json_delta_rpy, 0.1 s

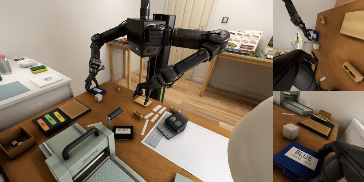R 451 24 15, -14 34 -93, 86 51 6, 65, tips 13 1 105, 20 79 106, 5 79 105, -8 35 48, -18 35 43. L 267 403 122, 54 21 -82, -35 94 0, 48, tips 13 2 105, 12 -81 105, 5 -37 63, -8 -34 55, -18 -33 50. Base. Camera 533 894 520, -38 -76 -53, -90 43 4

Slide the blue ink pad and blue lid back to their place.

{"right": {"position": {"x": 8.5, "y": 5.0, "z": 0.1}, "rotation": {"roll": 0.1, "pitch": -0.1, "yaw": 1.0}, "grip": 0.62, "ring": {"ring_x": -0.9, "ring_y": 0.9, "ring_z": -0.9}}, "left": {"grip": 0.59}}
